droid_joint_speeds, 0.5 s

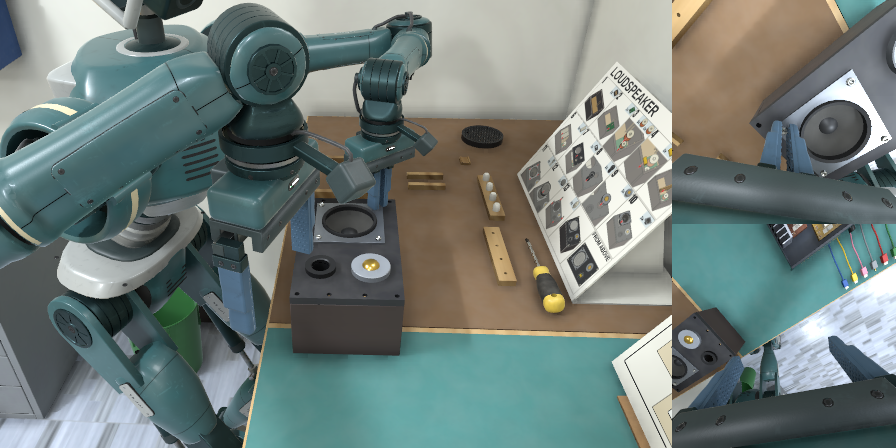R joints 125 63 -92 104 -66 114 -134, 382 -313 309, 0 0 -100, 0 -100 0, 110. L joints 93 41 -84 125 -84 95 53, 343 118 131, 0 -1 -100, -53 -85 0, 8. Torso joints 320. Base. Camera 591 -676 656, -31 76 -57, 93 38 0

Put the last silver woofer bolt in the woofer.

[0.00, 0.00, 0.00, -0.01, 0.00, 0.00, 0.00, 0.00, -0.05, -0.01, 0.06, 0.00, -0.02, 0.05, -2.01, 1.00, -0.002, 0.000, 0.000, 0.000]
